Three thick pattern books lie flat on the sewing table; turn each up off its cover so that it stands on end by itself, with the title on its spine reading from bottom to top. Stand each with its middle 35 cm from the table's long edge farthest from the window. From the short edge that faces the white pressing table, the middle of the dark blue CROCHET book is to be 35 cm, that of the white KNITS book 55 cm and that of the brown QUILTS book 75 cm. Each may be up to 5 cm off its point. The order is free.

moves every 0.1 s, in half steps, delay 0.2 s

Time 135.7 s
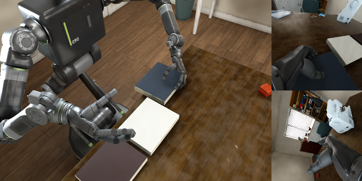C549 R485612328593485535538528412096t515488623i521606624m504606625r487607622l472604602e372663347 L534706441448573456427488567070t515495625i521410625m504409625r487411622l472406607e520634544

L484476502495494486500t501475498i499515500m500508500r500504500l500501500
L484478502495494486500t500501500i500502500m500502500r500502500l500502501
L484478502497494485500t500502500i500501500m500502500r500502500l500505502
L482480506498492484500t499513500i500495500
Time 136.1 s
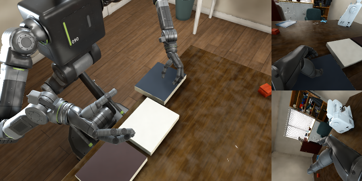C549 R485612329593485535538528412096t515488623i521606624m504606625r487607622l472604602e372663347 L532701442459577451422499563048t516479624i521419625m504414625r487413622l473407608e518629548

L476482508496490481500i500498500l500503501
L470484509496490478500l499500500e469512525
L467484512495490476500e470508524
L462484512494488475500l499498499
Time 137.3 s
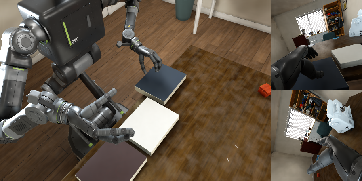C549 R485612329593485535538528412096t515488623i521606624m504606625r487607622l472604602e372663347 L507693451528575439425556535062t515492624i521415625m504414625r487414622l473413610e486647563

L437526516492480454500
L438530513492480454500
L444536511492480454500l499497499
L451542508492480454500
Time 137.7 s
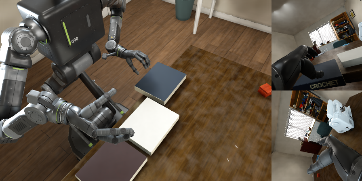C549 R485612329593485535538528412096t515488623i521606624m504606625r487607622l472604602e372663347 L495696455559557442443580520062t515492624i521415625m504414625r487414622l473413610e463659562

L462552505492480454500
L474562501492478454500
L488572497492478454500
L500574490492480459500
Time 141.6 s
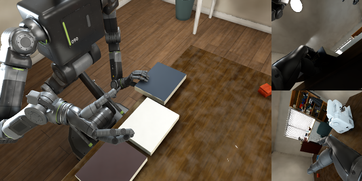C549 R485612328593485535538528412096t515488623i521606624m504606625r487607622l472604602e372663347 L502718451592500461500600500030t515473624i521429625m504428625r487428622l472410609e455687523

L504468505484500512500i500523493l500502501
L507456507479500515500i500522493m501511497r501506499
L509446509474500519500
L513438511469500522500t506458479l500499500
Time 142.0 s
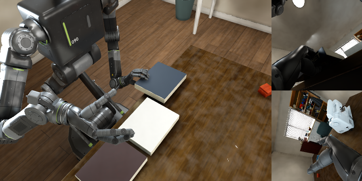C549 R485612328593485535538528412096t515488623i521606624m504606625r487607622l472604602e372663347 L502714451592503461494600492028t515473624i521430625m504430625r487429621l472412610e453687526

L516438508468500523500
L519440506468500523500
L526442501468500523500
L533444494468500523500
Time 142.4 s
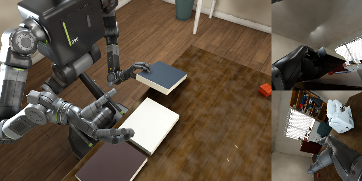C549 R485612328593485535538528412096t515488623i521606624m504606625r487607622l472604602e372663347 L505702453591509460479594472028t515472624i521430625m504429625r488429622l473413610e452684532

L541448488466500525500
L548450485466500525500
L555454480466502525500e504508485
L561458476468502523500
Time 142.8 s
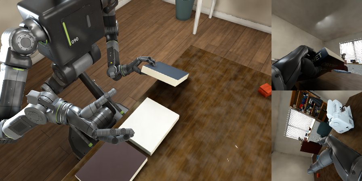C549 R485612328593485535538528412096t515488623i521606624m504606625r487607622l472604602e372663347 L511692452589515457464580452028t514473624i521430625m505429625r488429621l473413610e451683534

L567462474468502523500
L575464473468502523500
L579468473468502523500
L583472475466502525500
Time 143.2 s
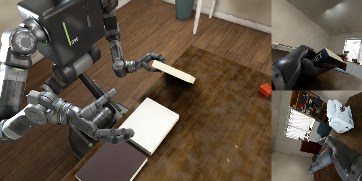C549 R485612328593485535538528412096t515488623i521606624m504606625r487607622l472604602e372663347 L524684447586519453452560436028t513473624i521431625m505429625r488428622l473413610e453685529

L582478478467500526500
L586482480467500526500
L590486485467502526500t509458479m500512496e544510458
L592490488469502525500e550504464
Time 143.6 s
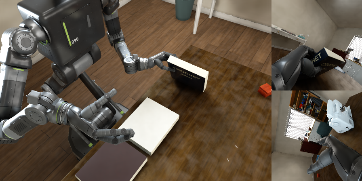C549 R485612328593485535538528412096t515488623i521606624m504606625r487607622l472604602e372663347 L540679441583523448444535425028t514473624i521431625m505429625r488428622l473413610e459689521

L596494493469502525500e554502466
L596498490470500524500e556500462
L592500473482500516500e559498452
L583498455492500506500e561494441
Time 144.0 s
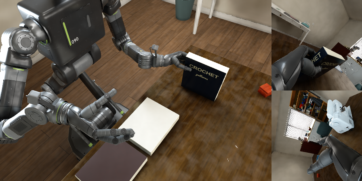C549 R485612328593485535538528412096t515488623i521606624m504606625r487607622l472604602e372663347 L559678439578524442439508421028t516472624i521430625m504430625r488430622l473413610e468690512

L570498450
L557498456
L547498466
L534498475
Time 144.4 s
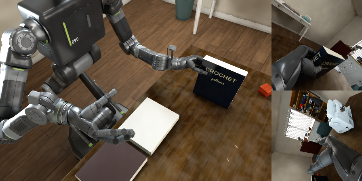C549 R485612328593485535538528412096t515488623i521606624m504606625r487607622l472604602e372663347 L575678430577524441439500421028t517472624i521430625m504430625r488430622l473413610e480689502

L523498484
L515498489t504459479i499524492r500506498
hold
L503498500500500503500
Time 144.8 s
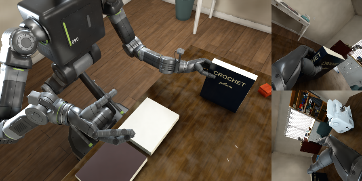C549 R485612328593485535538528412096t515488623i521606624m504606625r487607622l472604602e372663347 L582678425577524441439501421028t517472624i521430625m504430625r488430622l473413610e485688494

hold
hold
hold
hold
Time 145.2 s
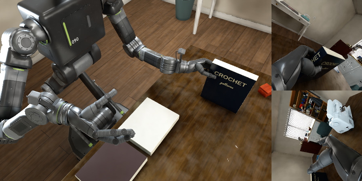C549 R485612328593485535538528412096t515488623i521606624m504606625r487607622l472604602e372663347 L582678425577525441439500421028t516472624i521430625m504429625r487430621l473413610e486688493

hold
L498496501
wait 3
L500498503t502470488i499517495m500508498r500504499
L500500503t501491498i500505499m500502500r500501500l500499500
L500502503t500501500i500499500m500499500r500499500
Lt500501500i501499500m500499500r500499500l500499500
L501502502t501501500i500498500m500498500r500498500l500498499
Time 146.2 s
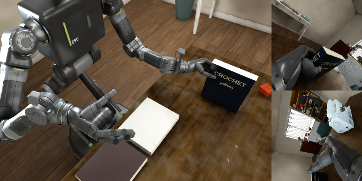C549 R485612328593485535538528412096t515488623i521606624m504606625r487607622l472604602e372663347 L582678425577524441439500421030t516473624i521429625m504429625r487429622l472412610e486688494

L501502502500500500500t501501500i500498500m500498500r500498500l500497499
L501504502t501507500i500494500m500494500r500494500l500493498
L500504503t500515500i500489500m500489500r500489500l500492497
L493500507t499518500i500485500m500485500r500485500l500490495e501500512
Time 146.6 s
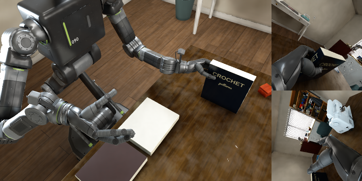C549 R485612328593485535538528412096t515488623i521606624m504606625r487607622l472604602e372663347 L582678425577524441439500421035t516476624i521427625m504426625r487427622l473411609e486688494

L485496513t499518500i500483500m500483500r500483500
L474492521t499516500i500484500m500482500r500483500l500493496
L462486532t500513500m500486500r500487500l499493497
L445478550i500494500m500494500r500494499
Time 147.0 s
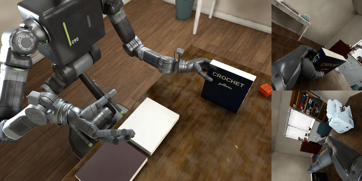C549 R485613328593485535538528412096t515488623i521606624m504606625r487607622l472604602e372663347 L580678426577524441439500421073t515496625i521408626m504408626r487408622l473403606e485688496

L432472566i500499500l499494497e455506567
L436468578m500502500e457500580
L453466588e468492585
L488464593e486484584
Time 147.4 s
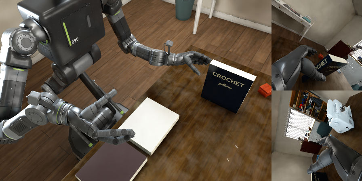C549 R485612328593485535538528412096t515488623i521606624m504606625r487607622l472604602e372663347 L568674437577525441439500421092t515507625i521400626m504399626r487400621l472396603e478690505

L523462594e508474580
L549462593e523468577
L555466586e527464569
L550470573e526468557
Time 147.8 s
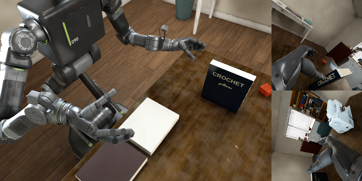C549 R485612328593485535538528412096t515488623i521606624m504606625r487607622l472604602e372663347 L567666456577524441439500421092t515507625i521400626m504400626r487400621l472395602e475686522

L541474557e522472544
L524486530l500501501
L510494510l500502501
Ll500503502
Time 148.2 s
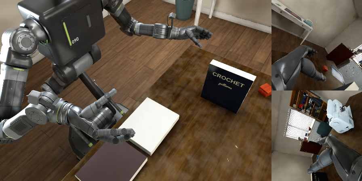C549 R485612329593485535538528412096t515488623i521606624m504606625r487607622l472604602e372663347 L577661469577524441439500421092t515507625i521400626m504400626r487400621l472395602e480680534

Ll500503502
hold
hold
hold
